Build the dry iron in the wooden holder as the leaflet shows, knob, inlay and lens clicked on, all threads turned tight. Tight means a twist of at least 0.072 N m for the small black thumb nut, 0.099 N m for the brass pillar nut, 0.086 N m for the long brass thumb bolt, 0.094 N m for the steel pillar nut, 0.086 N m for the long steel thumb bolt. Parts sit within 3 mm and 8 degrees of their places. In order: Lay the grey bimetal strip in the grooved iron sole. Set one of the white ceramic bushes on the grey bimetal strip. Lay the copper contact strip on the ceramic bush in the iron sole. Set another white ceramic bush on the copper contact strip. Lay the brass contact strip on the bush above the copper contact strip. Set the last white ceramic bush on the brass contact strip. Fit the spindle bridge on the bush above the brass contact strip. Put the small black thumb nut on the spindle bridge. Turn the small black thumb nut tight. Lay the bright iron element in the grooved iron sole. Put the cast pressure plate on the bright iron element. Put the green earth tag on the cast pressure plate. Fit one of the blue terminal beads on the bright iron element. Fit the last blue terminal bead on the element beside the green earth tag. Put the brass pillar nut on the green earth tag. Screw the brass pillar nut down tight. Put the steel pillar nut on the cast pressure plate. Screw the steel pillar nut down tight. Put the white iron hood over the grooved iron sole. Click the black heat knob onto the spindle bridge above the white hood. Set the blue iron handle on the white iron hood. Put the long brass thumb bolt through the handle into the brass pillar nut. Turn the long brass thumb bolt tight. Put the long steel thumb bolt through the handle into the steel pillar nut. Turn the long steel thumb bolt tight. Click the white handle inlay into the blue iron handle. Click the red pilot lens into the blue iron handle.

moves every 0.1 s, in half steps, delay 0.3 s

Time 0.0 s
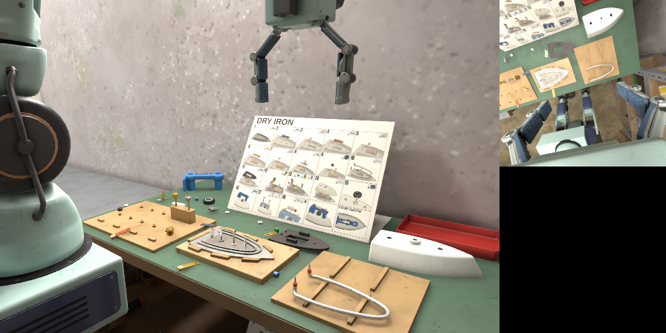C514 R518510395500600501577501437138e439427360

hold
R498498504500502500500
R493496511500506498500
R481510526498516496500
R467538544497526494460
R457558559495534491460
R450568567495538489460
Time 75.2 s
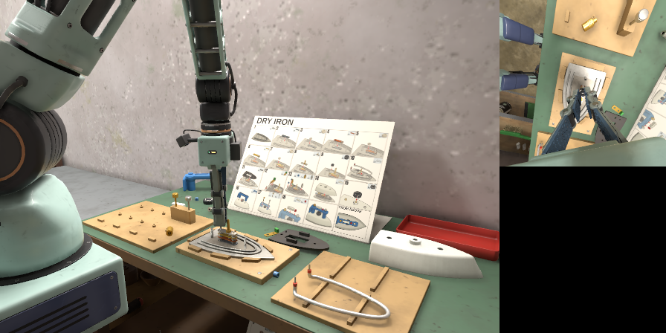C514 R480572432500600500512500599011e474441369

R500504498
hold
hold
R500500500
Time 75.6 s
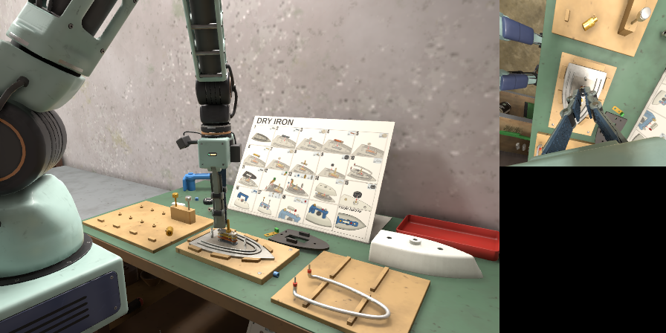C514 R480573432500600500512500599011e474442370

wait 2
R500502500
R500504500
R500506500
hold
R500502500
hold
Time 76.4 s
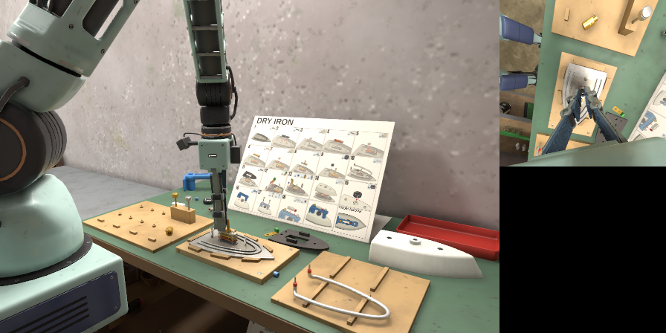C514 R480574432500600500512500599011e475442370

hold
R500502500500530500500
R500502500500562500500
R500502500500582500500
R500502500500592500500
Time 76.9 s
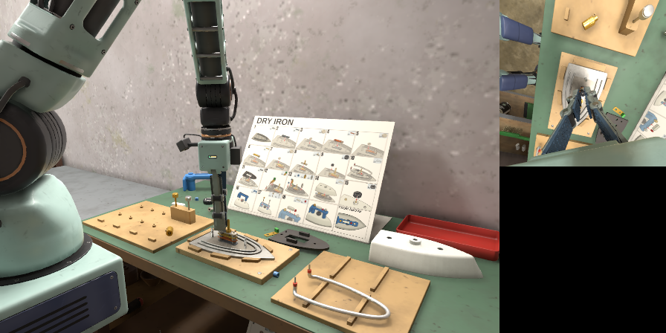C514 R480575432500600500515500599011e475442370

R500502500500586500500
R500500500500570500500
R500500500500540500500
hold
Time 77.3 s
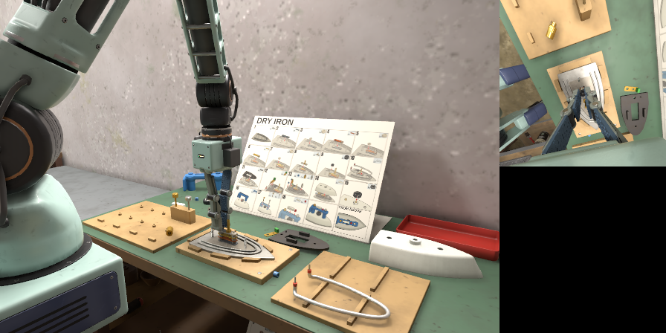C514 R480575432500600500570500571011e470440374

R500500500500502500500
hold
hold
R500498500
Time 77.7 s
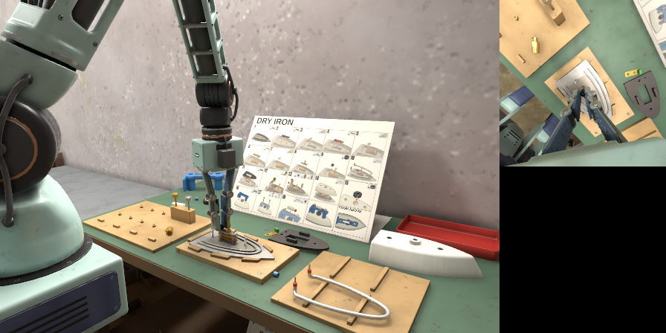C514 R480575432499600500586501551011e467439375

R498496500
hold
R500494500
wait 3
R500496500500500498510
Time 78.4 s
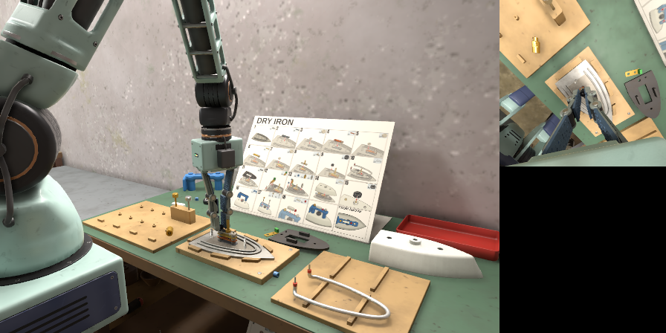C514 R480574432499600500586501551011e467439375

R500496500500500498507
hold
hold
hold
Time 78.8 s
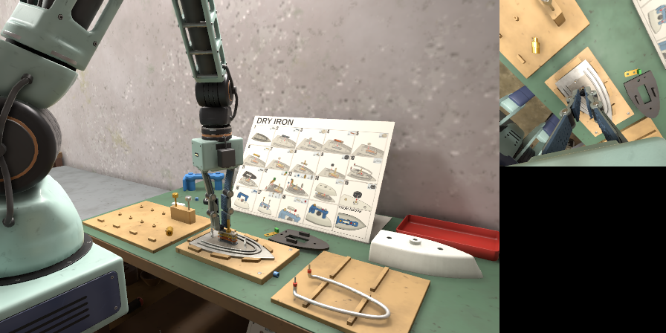C514 R480574432500600500586500551016e467439375

R496502502500480500500
R494504503500452500500
R491504505500428500500
R491502505500414500500
R494500499498410500500
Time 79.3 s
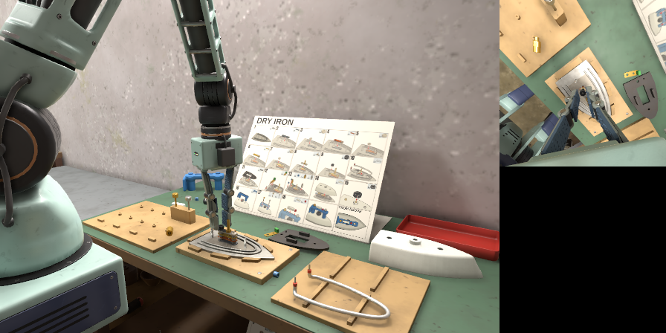C514 R480574432500600500583500556018e467439375

R496500496498408500500e533514478
R499500494500410502500
R501500492500410502500
R501500494500416500500
